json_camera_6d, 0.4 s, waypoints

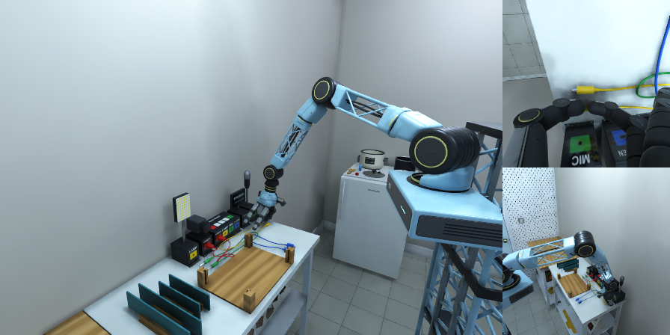R 70 287 1461, -16 95 26, -64 11 -76, 3, tips 0 -14 158, 30 122 159, 0 12 159, -30 125 156. Camera 710, 1 -96 -28
{"arm": {"position": [0.070, 0.287, 1.461], "rotation": [0.752, 0.288, -0.593, -0.640, 0.107, -0.761], "gripper": 0.003, "thumb": [0.000, -0.014, 0.158], "index": [0.030, 0.122, 0.159], "middle": [0.000, 0.012, 0.159], "ring": [-0.030, 0.125, 0.156]}}

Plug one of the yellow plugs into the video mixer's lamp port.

{"arm": {"position": [0.071, 0.295, 1.464], "rotation": [0.753, 0.289, -0.592, -0.640, 0.108, -0.761], "gripper": 0.003, "thumb": [0.000, -0.014, 0.158], "index": [0.030, 0.125, 0.157], "middle": [0.000, 0.012, 0.160], "ring": [-0.030, 0.125, 0.156]}}
